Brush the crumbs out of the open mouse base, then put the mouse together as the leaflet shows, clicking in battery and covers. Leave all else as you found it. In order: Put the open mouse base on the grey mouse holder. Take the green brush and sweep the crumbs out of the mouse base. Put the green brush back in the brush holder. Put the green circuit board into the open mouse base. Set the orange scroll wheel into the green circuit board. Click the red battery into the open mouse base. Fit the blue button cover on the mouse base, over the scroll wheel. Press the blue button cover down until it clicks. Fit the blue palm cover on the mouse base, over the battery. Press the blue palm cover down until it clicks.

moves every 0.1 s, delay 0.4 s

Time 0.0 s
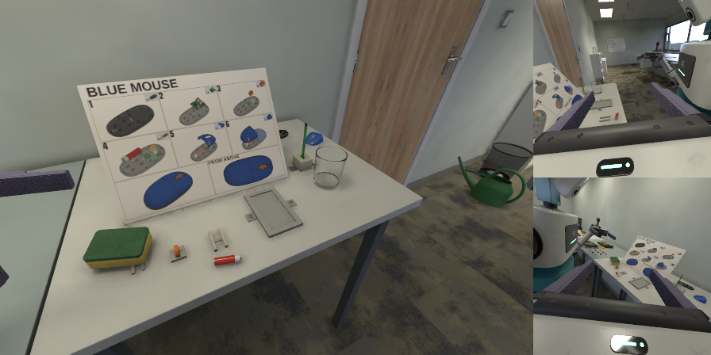C537 R570541283404507528527492596128e617595220 L444543289595507530530493405128e385597222

hold
R500498500 L500498500
R500492500e500492500 L500492500e500492500
R500484500e499484500 L500484500e501484499
R500479500e500479500 L500478500e500478500
R500475500e502476501 L500475500e497476502
R500475500e502477501 L500475500e498477502
R500477500e501478501 L500478500e500479501
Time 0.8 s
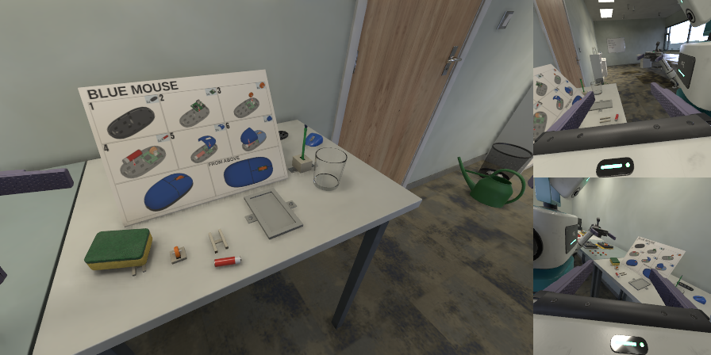C537 R570541283404507528527492596128e618595220 L444542289595507530530493405128e384598222

R500479500e500479500 L500479500e500480500
R500480500e500480500 L500480500e500480499
R500481500e500481500 L500481500e500480499
R500482500e499481499 L500482500e501481500
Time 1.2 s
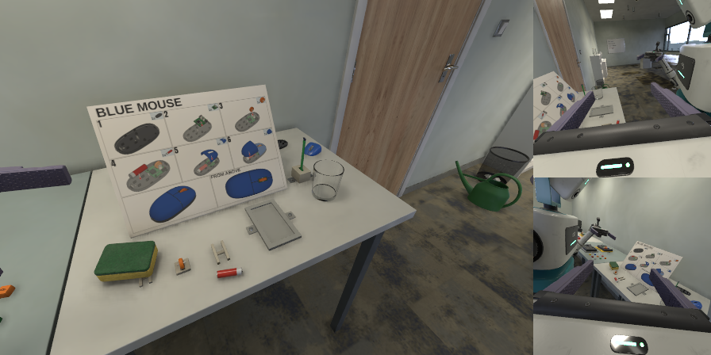C537 R570539283404507528527492596128e618595220 L444541289595507530530493405128e384597223

R500484500e498482498 L500484500e503483499
R500490500e496487498 L500490500e504487497
hold
hold
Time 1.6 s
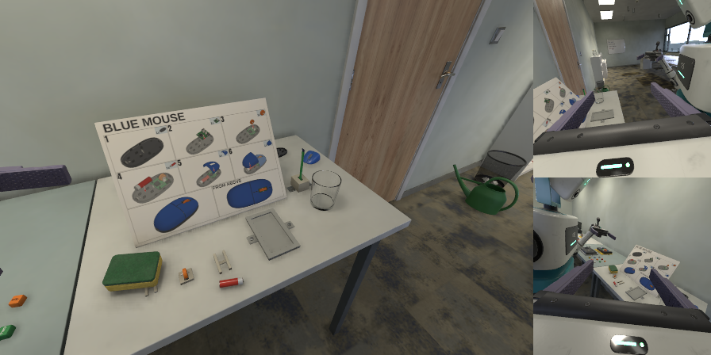C537 R570539283404507528527492596128e619594220 L444541289595507530530493405128e384597223

hold
hold
L500499500
R494499503 L506499503
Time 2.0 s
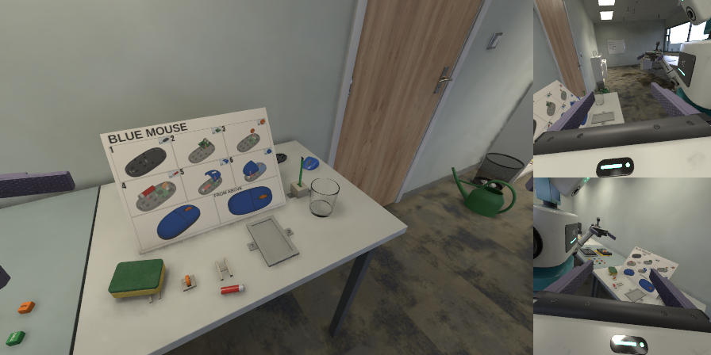C537 R570542283404507528527492596128e617595220 L444543289595507530530493405128e385597222

R480499512 L519500511
R466499522500501499500 L532503519500499501500
R457500530499502498500 L540507527499498504500
R456503538498505496500 L542512532498497508500
R465510548496511491500 L537521537496494514500
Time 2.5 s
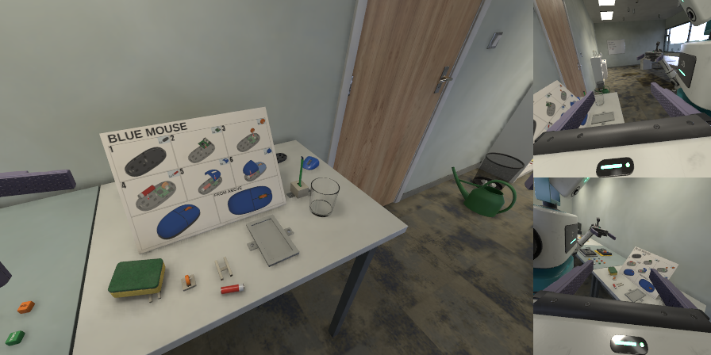C537 R569541283404507528527492596128e617595220 L445543289595507530530493405128e385597222

R480517552494515487500 L525527536494492519500
R500520546492517485500 L507528528492491521500
R514520540491519485500 L494527523492490521500e483451519
R525520534490520485500 L487525518491489521500e493466522
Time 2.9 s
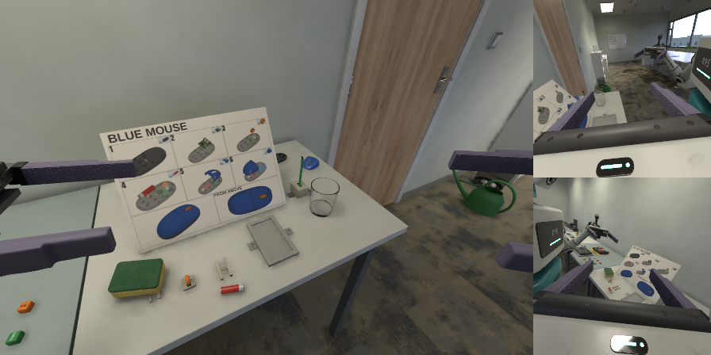C537 R552542296405511530530493595128e620591226 L461546300594514531532494406128e379590230

R535521528487521484500 L481524515489489522500e501477529
R542521521485522484500e511459501 L477523511487489523500
R548520513483523484500e504474509 L472520505485488524500
R552519504480524485500e500484516 L470516499485487524500
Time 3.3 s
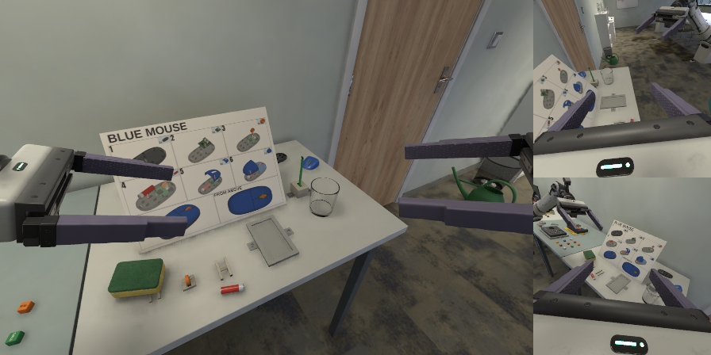C537 R549550316420535549550495586128e631572231 L467558313581545539545495411128e368567241

R551516492477525486500 L473514494486489520500
R546513483477524488500 L480512493489492514500
R535512479481520491500 L489507495494496507500
R523511480485515494500
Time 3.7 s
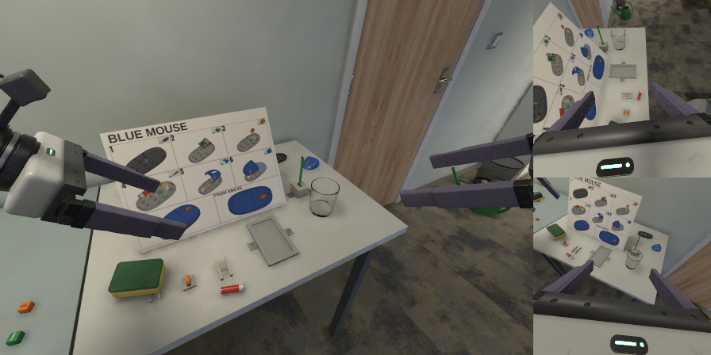C537 R567559325450564559574497567128e636555232 L457568318553576538561497421128e371560255

R511507487491508497500
R503503496
hold
hold
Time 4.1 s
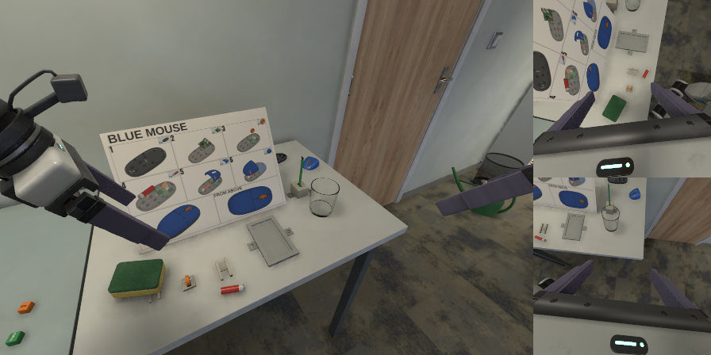C537 R587566319482587546593500538128e634552240 L448573316530590530571500430128e375556264

B500500499
B500500494
B500500486
B500500476
B500500466
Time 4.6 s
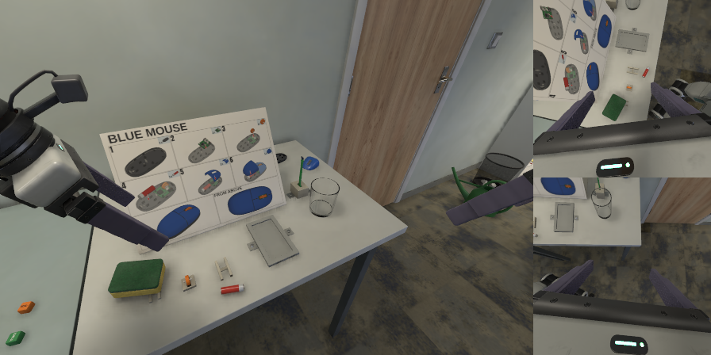C537 R590567316487591540595500531128e634552241 L448573315530590530571500429128e375557264

R501499499 L501500500 B500500458
B500500450
L501499501 B500500443
B500500436
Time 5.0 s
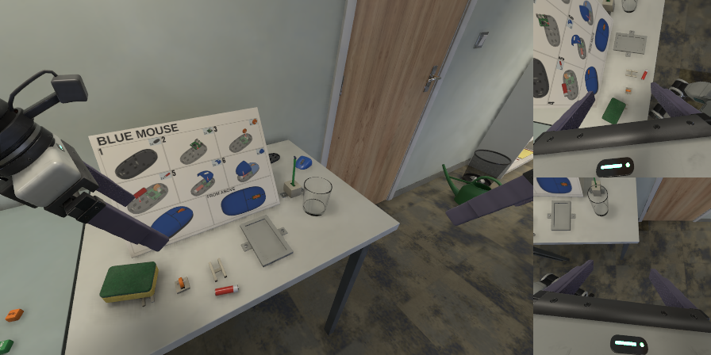C537 R590567316487591540595500531128e634552241 L448573315530590530571500429128e376557264

R501501500 B500500431
B500500427
B500500424
B500500421
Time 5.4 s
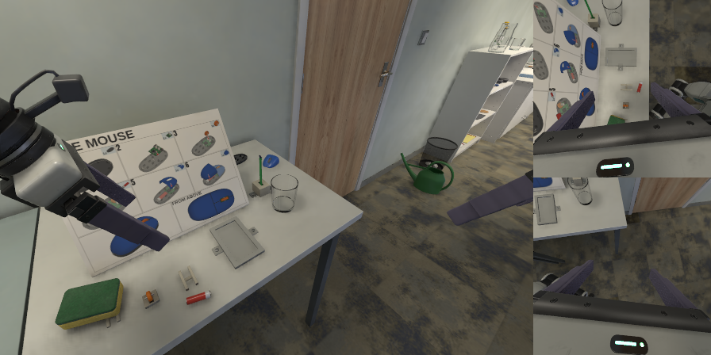C537 R590567316487591540595500531128e634551241 L448573316530590530571499429128e376557265

B500500421
B500500422
B500500423
B500500426
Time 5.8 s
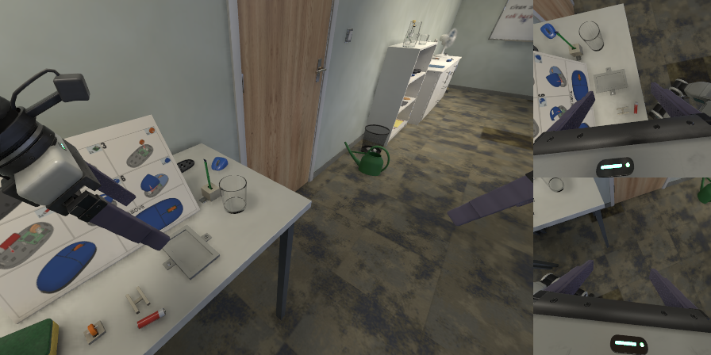C537 R590567316487591540595500531128e634551241 L449573316530591530571499429128e376557265

B500500430
B500500435
B500500441
B500500448
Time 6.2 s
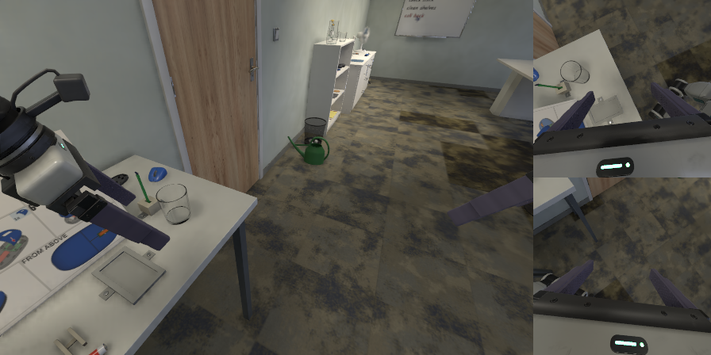C537 R590567316487591540595500531128e634551240 L449573316530591530571499429128e376557265

R499500500 B500500456
B500500464
B500500473
L499500499 B500500483
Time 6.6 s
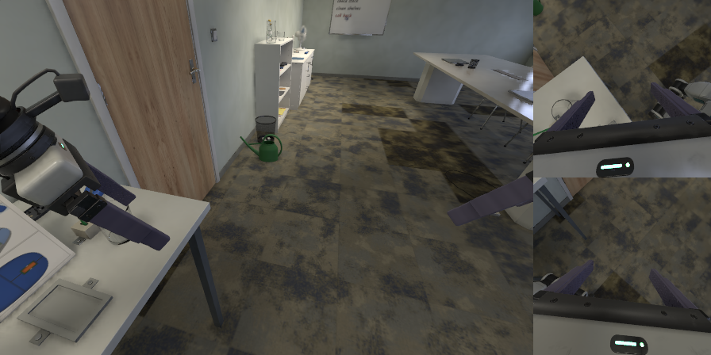C537 R590567316487591540595500531128e634551241 L448573316530591530571499429128e376557265

R499500501 B500500493
B504500499
B513500501
B523500500
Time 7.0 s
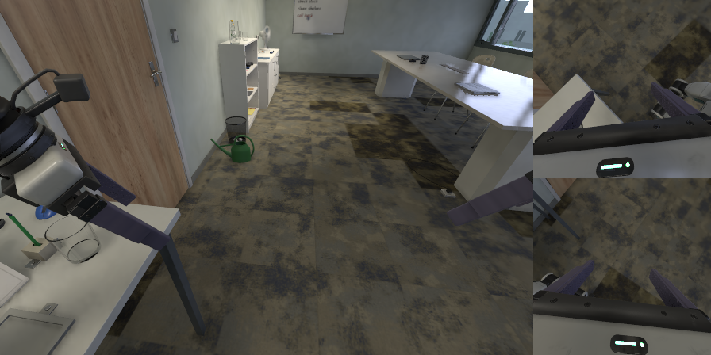C537 R590567316487591540595500531128e634551241 L448573316530591530571500429128e376557265

R500501502 B533500500
B542500500
L499501501 B550500500
B557500500
